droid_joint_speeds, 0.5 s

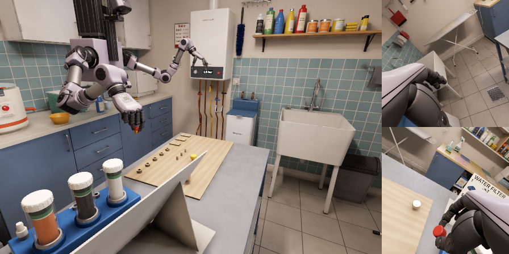R joints 28 45 91 36 -83 21, 564 -556 243, 1 7 -100, 94 -35 -1, 7, tips 15 32 124, 22 63 126, 5 45 63, -12 43 55, -28 40 51. L joints 57 26 95 27 -115 2, 592 424 423, 0 0 -100, -100 0 0, 96, tips 15 12 123, 26 -105 124, 5 -106 125, -16 -106 122, -40 -102 103. Torso joints 795. Base. Camera 947 -1189 496, -24 91 -33, 97 25 1

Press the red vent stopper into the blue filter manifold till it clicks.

[-0.02, 0.07, -0.07, 0.05, 0.06, 0.36, 1.00, 0.000, 0.000, 0.000, 0.000, 0.000, 0.000, 0.000, 0.000, 0.000, 0.000, 0.000, 0.000, 0.000, 0.000, 0.000, 0.00, 0.00, 0.00, 0.00, 0.00, 0.00, 0.00, 0.000, 0.000, 0.000, 0.000, 0.000, 0.000, 0.000, 0.000, 0.000, 0.000, 0.000, 0.000, 0.000, 0.000, 0.000, 0.000, 0.000, 0.000, 0.000]
